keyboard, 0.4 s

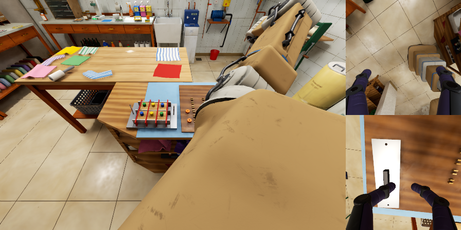R 406 428 590, 0 100 0, -100 0 -9, 30, tips 0 -24 146, 0 23 147. L -440 227 -210, 0 100 0, 50 0 87, 126, tips 0 75 146, 0 -74 147. Base. Head -60 50. Camera 566, 0 77 64, 100 0 0

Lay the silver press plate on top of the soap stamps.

R> d3 f3 w3 L> d3 r1 w3 B -30 -55 0.3
